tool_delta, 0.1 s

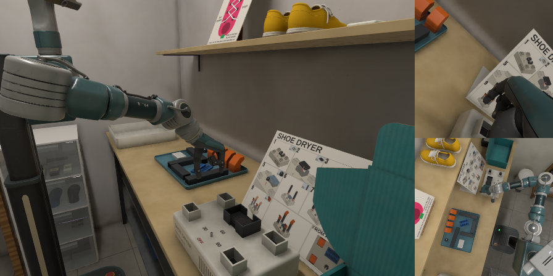R 6 331 715, 4 100 -5, 87 -1 49, 42, tips 15 7 124, 15 86 126, 7 44 74, -10 40 66, -21 39 59. Base. Camera 497, 0 30 96, 100 1 0

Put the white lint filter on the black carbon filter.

R553510503500497500500t500500500i500500500m500500500l500500499 B500500500
